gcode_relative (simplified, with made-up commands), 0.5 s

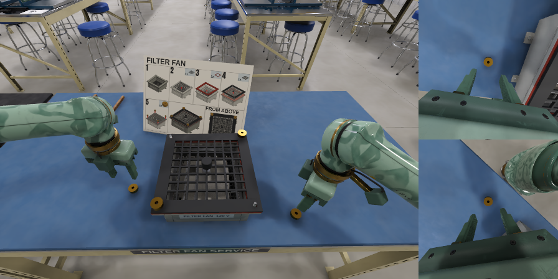R 369 -250 107, 0 0 -100, -79 61 0, 52. L 442 245 105, -1 0 -100, -8 -100 0, 52. Base. Head 0 46. Camera 148 0 551, 69 0 -72, 0 -100 0

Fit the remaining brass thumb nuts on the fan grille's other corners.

T1 G91 G1 X-3.6 Y-2.1 Z-3.9 A0.0 B0.1 C6.8 S52.0
T2 G91 G1 X-0.3 Y-0.1 Z-4.9 A0.1 B0.1 C6.6 S51.8
